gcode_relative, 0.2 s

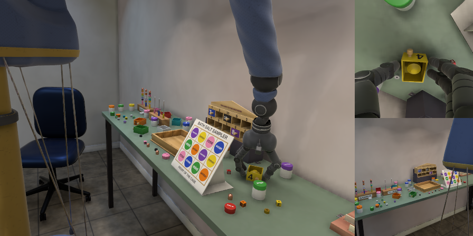R 398 -840 32, 22 5 -97, -19 98 1, 63, tips 0 -43 177, 15 42 178, -15 42 178. Base. Camera -453 -1041 442, 81 53 -26, 55 -83 4

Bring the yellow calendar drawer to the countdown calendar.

G91 G1 X0.0 Y0.0 Z0.0 A0.0 B0.0 C0.0 S53.4
M100 (thumb) 0.0 4.8 0.6
M100 (index) 0.0 -5.5 0.5
M100 (middle) 0.0 -5.4 0.4
